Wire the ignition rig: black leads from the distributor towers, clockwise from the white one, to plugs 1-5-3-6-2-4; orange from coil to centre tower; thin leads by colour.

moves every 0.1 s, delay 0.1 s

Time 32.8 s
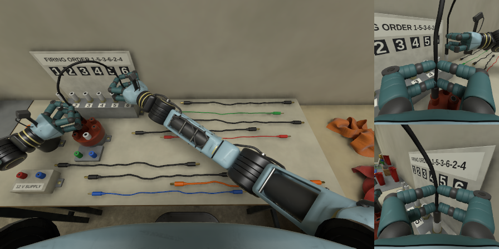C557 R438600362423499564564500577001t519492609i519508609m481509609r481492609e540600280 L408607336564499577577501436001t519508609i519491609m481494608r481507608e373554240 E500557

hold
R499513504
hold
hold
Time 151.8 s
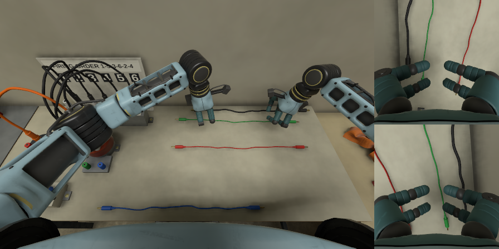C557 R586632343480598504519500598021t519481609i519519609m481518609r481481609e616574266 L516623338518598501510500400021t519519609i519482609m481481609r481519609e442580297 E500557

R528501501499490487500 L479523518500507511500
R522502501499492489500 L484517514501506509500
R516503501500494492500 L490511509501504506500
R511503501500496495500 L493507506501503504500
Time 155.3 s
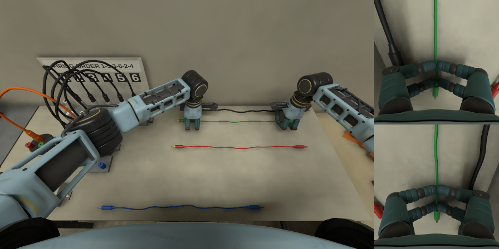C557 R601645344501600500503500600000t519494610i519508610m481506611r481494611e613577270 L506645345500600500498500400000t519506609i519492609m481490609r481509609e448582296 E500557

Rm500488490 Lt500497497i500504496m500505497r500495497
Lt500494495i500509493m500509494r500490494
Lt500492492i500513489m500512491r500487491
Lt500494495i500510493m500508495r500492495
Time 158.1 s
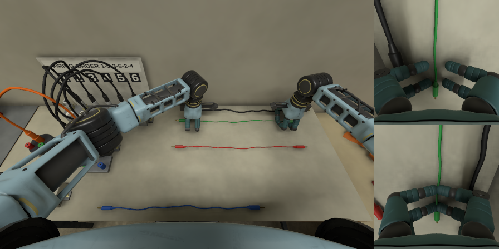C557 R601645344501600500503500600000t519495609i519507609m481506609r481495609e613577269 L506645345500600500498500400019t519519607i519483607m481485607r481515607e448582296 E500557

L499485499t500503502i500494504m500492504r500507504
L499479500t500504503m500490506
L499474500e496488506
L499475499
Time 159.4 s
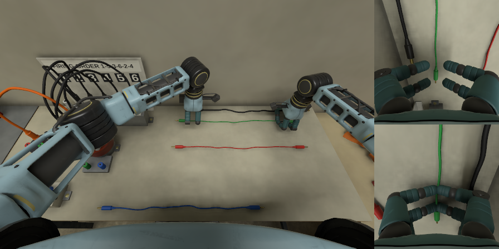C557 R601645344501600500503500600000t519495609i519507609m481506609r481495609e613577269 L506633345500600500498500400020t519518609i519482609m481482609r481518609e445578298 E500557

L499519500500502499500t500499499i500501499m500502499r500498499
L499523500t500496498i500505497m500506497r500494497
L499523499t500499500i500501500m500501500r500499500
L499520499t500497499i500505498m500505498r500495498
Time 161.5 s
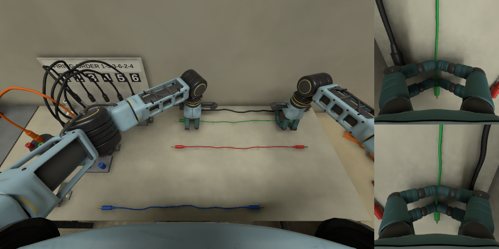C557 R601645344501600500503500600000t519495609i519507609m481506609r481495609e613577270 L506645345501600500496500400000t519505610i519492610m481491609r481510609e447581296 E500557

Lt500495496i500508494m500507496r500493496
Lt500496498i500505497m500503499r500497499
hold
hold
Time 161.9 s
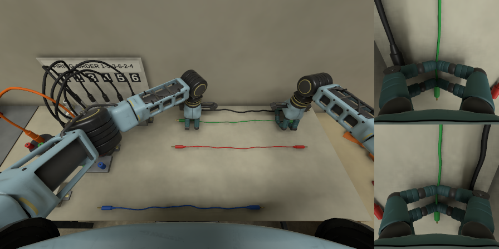C557 R601645344501600500503500600000t519495609i519507609m481506609r481495609e613577269 L506645345500600500496500400000t519505609i519493609m481492608r481508608e447582296 E500557

Lm500504498
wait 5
L499500499
hold
hold
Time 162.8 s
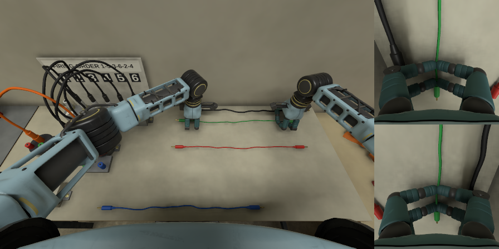C557 R601645344501600500503500600000t519495609i519507609m481506609r481495609e613577269 L506645345500600500496500400000t519505610i519493610m481492609r481508608e447581296 E500557

hold
L499500499
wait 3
Lt500497498
Lt500501499i500501498m500500499r500500499
Lt500509499i500494499m500493500r500506500
Lt500513499i500489499m500490500r500510500
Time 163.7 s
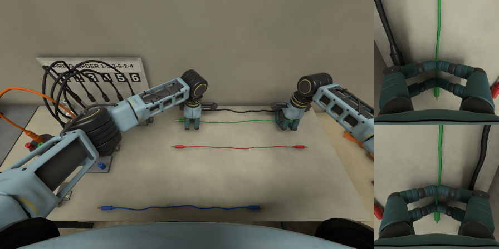C557 R601645344501600500503500600000t519495609i519507609m481506609r481495609e613577269 L506645345500600500496500400000t519506610i519492610m481492609r481509608e447581296 E500557

Lt500512500i500489500m500490501r500510501
Lt500506500i500493500
Li500497500r500503500
Lm500498500r500501500
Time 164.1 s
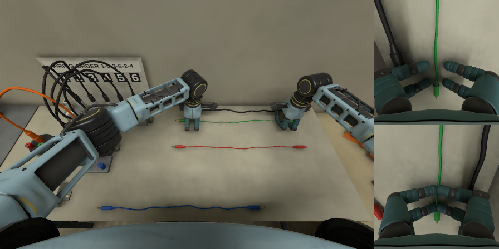C557 R601645344501600500503500600000t519495609i519507609m481506609r481495609e613577269 L506645345500600500496500400021t519519609i519481609m481482609r481518609e447582296 E500557

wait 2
L499499499
L499498499
L499496499m500501500
L499489499
L499482499
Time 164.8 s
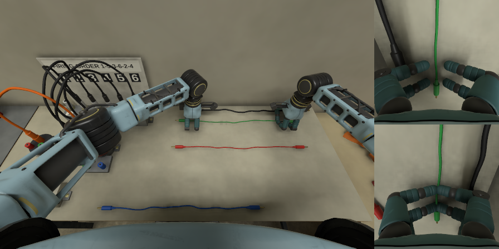C557 R601645344501600500503500600000t519495609i519507609m481506609r481495609e613577269 L506644345500600500496500400021t519519609i519481609m481481609r481519609e447581296 E500557

L499476499
L500474499
L499478499
L499485499
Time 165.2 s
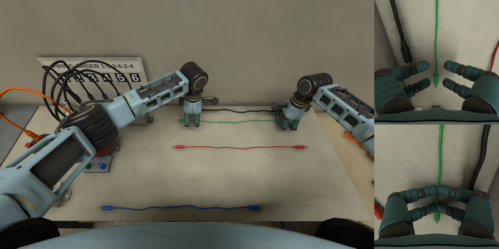C557 R601645344501600500503500600000t519495609i519507609m481506609r481495609e613577269 L506636345501600500496500400021t519519609i519481609m481482609r481519609e446579297 E500557

L499492500
hold
hold
hold
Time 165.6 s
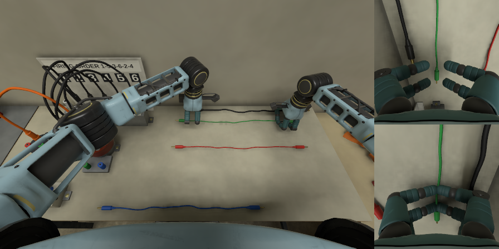C557 R601645344501600500503500600000t519495609i519507609m481506609r481495609e613577269 L506634345500600500496500400021t519519609i519481609m481482609r481519609e445578298 E500557

L499505499
L500511498t500498498i500504498m500503498r500496498
L500518498t500496500i500504500m500503500r500496500
L501523499t500497499i500504498m500504498r500496498
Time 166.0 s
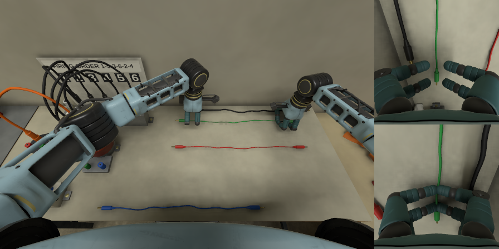C557 R601645344501600500503500600000t519495609i519507609m481506609r481495609e613577269 L506636345500600500496500400019t519518608i519483608m481483608r481517608e446579298 E500557

L501523499t500498501i500501501m500501501r500499501
L500520499t500498499i500504498m500504498r500496498
L499514499t500500501i500500501m500500501r500500501
L499508499
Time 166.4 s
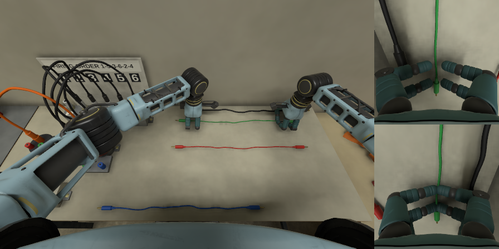C557 R601645344501600500503500600000t519495609i519507609m481506609r481495609e613577269 L507643345500600500496500400012t519515608i519486608m481486608r481514608e447581296 E500557

L499504499
Lm500499501
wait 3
Lt500495500i500505500m500505500r500495500
hold
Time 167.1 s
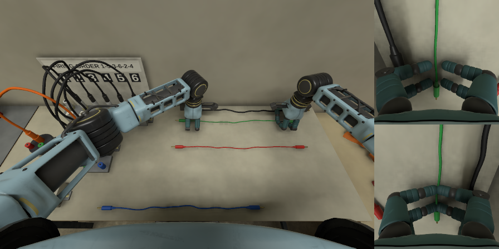C557 R601645344501600500503500600000t519495609i519507609m481506609r481495609e613577269 L507645345500600500496500400013t519515609i519485609m481485609r481515609e448582296 E500557

Lt500495500
Lt500495500i500505500m500505500r500495500
Lt500495500i500505500m500505500r500495500
Lt500495500m500500501r500500501
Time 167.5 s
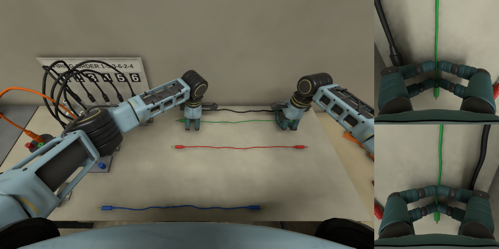C557 R601645344501600500503500600000t519495609i519507609m481506609r481495609e613577269 L507645345500600500496500400001t519508609i519491609m481491609r481509609e448582296 E500557

Lt500495500i500505500m500499500r500501500
L499501499t500495500i500505500
Lt500498498i500502498m500503498r500497498
Lt500496496i500507495m500508496r500492496
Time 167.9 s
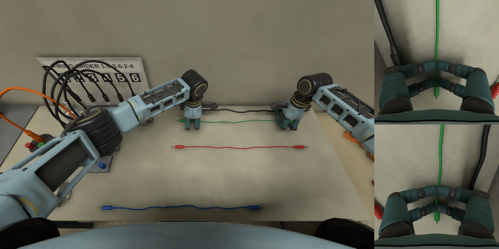C557 R601645344501600500503500600000t519495609i519507609m481506609r481495609e613577269 L507645345500600500496500400000t519506611i519492611m481490609r481510609e448582296 E500557

Lt500493494i500511491m500511493r500489493
Lt500493494m500510493r500490493
Lt500495497i500508495m500507496r500494496
Lt500497498i500505497m500504498r500497498
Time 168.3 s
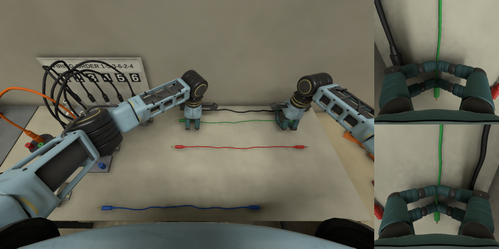C557 R601645344501600500503500600000t519495609i519507609m481506609r481495609e613577269 L507645345500600500496500400000t519505609i519493609m481492608r481507608e448582296 E500557

hold
Lr500496498
hold
hold
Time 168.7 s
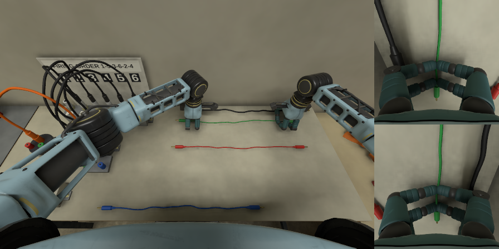C557 R601645344501600500503500600000t519495609i519507609m481506609r481495609e613577269 L507645345500600500496500400000t519506609i519493609m481492609r481508609e448582296 E500557

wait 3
R499499499 L499499499
R499496499 L500496499
R499491499 L500492499
R498486499t500507495i500489492m500490492r500510492 L500487499
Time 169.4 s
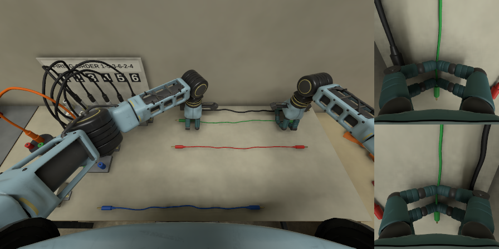C557 R601645344501600500503500600000t519495609i519507609m481506609r481495609e613577269 L507645345500600500496500400000t519506609i519493609m481492609r481508609e448582296 E500557

R497482499t500505497i500492495m500493495r500507495 L500482499
R497480499t500504497i500494496m500494496r500506496 L500480499
R498485499 L500485499
hold
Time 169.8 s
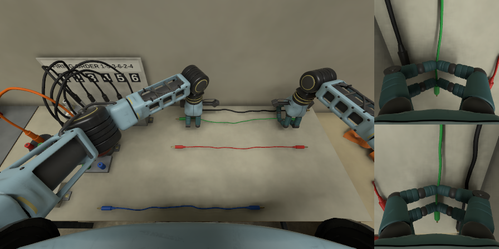C557 R600640344501600500503500600000t519495609i519507610m481506610r481495610e614575269 L507639345500600500496500400000t519506609i519493609m481492609r481508609e447580297 E500557

hold
hold
hold
R494497498500501501500 L496497497500499499500
R487496496500502503500 L493493496500498497500
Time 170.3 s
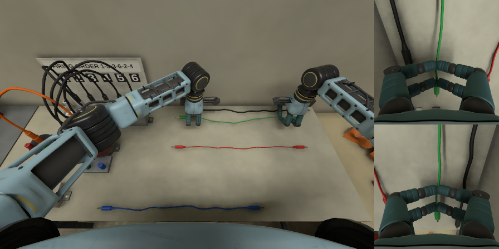C557 R600638344501600500503500600000t519495609i519507610m481506610r481495610e614574269 L507638345500600500496500400000t519506609i519493609m481492609r481508609e447580297 E500557

R475492495500505506500 L488484493500495493500e473501500
R464489495501508510500 L483474491500493489500
R455484496502511513500 L480461490500490485500
R450480497502512516500t500505497i500493495m500493495r500507495 L478452490500489483500
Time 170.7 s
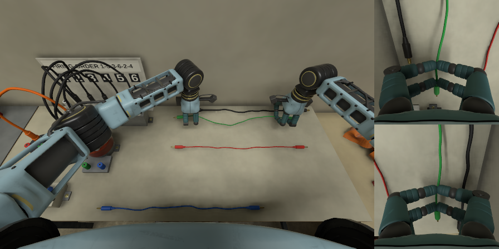C557 R593636343494600500508500600000t519495609i519507610m481506610r481495610e614575268 L504633343507600501501500400000t519506609i519493609m481492609r481508609e439580297 E500557

R447474497503511518500t500506496i500492494m500492494r500508494 L474449491501488482500
R445470497503510519500i500491494m500491493r500509493 L471451492502487482500
R445466498504510520500t500507495i500490493m500490492r500510492 L467453492503487482500
R445466498505509520500t500507494i500489491m500489491r500511491 L466454491503487482500
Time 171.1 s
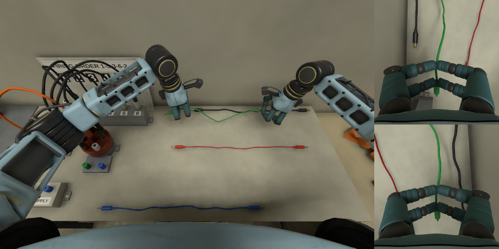C557 R575628342476597506521500598000t519495609i519507610m481506610r481495610e614576267 L497617341527596505515501401000t519506609i519493609m481492609r481508609e422581293 E500557

R447470500506510519500t500508493i500488490m500488490r500512490e500502498 L468452490504486483500
R449473503506511518500 L472449490504486484500
R452469505506512517500t500508494i500488491 L477444492505485484500
R455463505506511516500 L482441496505485485500e475489488
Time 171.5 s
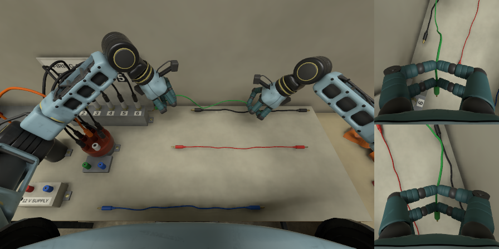C557 R557617343457589516533500594000t519496609i519507609m481506610r481495610e615577266 L487600338544588515531501405000t519506609i519493609m481492609r481508609e407582286 E500557

R459460505506511514500 L485443499506485486500
R463461504506510513500 L487447501506487487500
R470469504506508512500 L488457501505489489500
R477477503506507510500 L490466501505491491500
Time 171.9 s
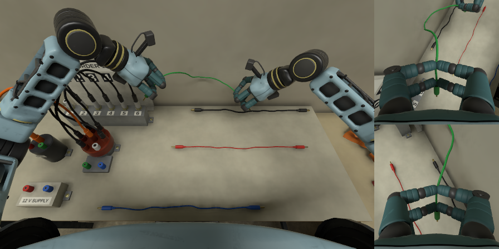C557 R542604346445579528546500589000t519496609i519507609m481506610r481495610e613578268 L481581338555578530547501412000t519506609i519493609m481492609r481508609e400578282 E500557

R485486502504505507500 L494477500504494494500
R491491501503503505500t500506496i500491494m500491493r500509493 L497484500503496496500
Rt500504498i500493496m500494496r500506496
hold
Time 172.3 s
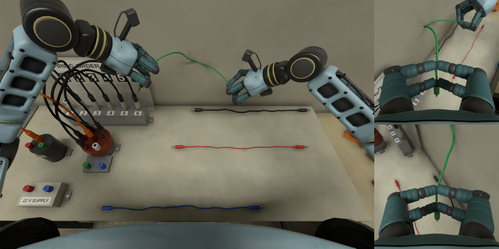C557 R535598347440572536551500586000t519496609i519507609m481506610r481495610e613579268 L479571338558572538555500416000t519506609i519493609m481492609r481508609e397576280 E500557

Rt500504497 L500499499500500499500
hold
hold
hold
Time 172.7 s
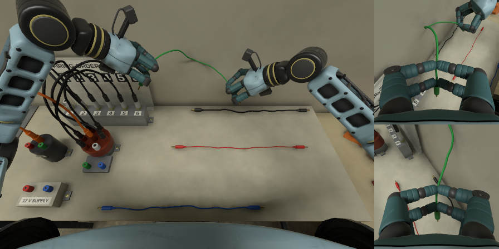C557 R535598347439571536552500586000t519495610i519507610m481506610r481495610e613579268 L479570339559571539555500417000t519506609i519493609m481492609r481508609e397576280 E500557

hold
hold
R501500499
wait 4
B496503500
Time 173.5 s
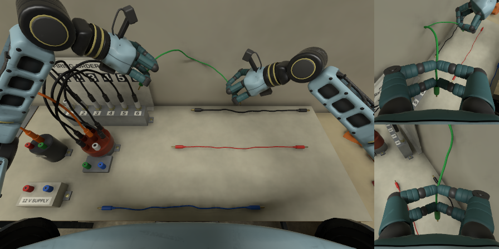C557 R535598347439571536552500586000t519495610i519507610m481506610r481495610e613579268 L479570339559571539555500416000t519506609i519493609m481492609r481508609e397577280 E500557

B489508500
B480515500
B473521500
B466526500
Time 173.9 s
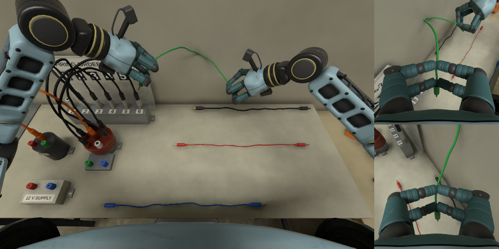C557 R535598346439571536551501586000t519495610i519507610m481506610r481495610e612579266 L478570338559571538555500416000t519506609i519493609m481492609r481508609e396576278 E500557

B459530500
R499499499 B453535499
B449538499
B447540500
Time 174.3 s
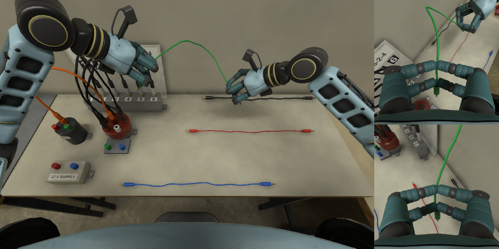C557 R535598347439571536551500586000t519495610i519507610m481506610r481495610e613579267 L479570338559571539555500416000t519506609i519493609m481492609r481508609e397576279 E500557

B445542500
B443543500
B443543499
B445541500
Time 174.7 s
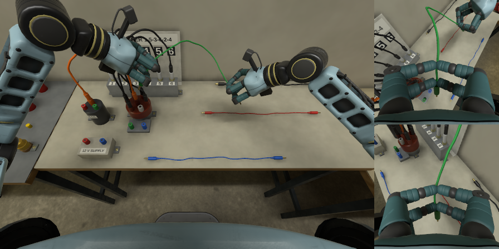C557 R535598347439571536552500586000t519495610i519507610m481506610r481495610e613579267 L479570338559571539555500416000t519506609i519493609m481492609r481508609e397576280 E500557

L500499499 B448539500
B452536500
B457532499
B463528499
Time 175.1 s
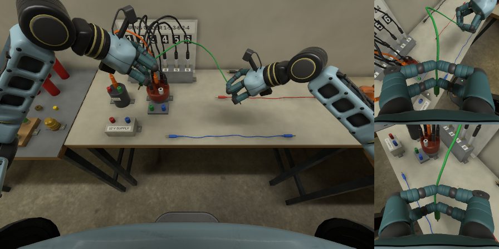C557 R535597347439571536552500586000t519495610i519507610m481506610r481495610e613579268 L479570339559571539555500417000t519506609i519493609m481492609r481508609e397577281 E500557

B470523500
B477518500
B485511500
B493505500
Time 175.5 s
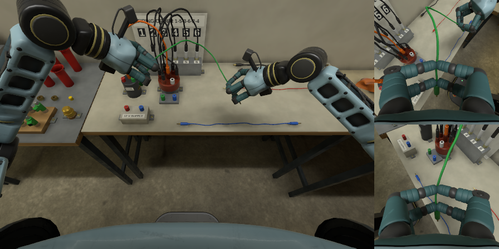C557 R536597348440571537552500586000t519495610i519507610m481506610r481495610e613579269 L479570339559571539555500417000t519506609i519493609m481492609r481508609e398577281 E500557

hold
hold
hold
hold
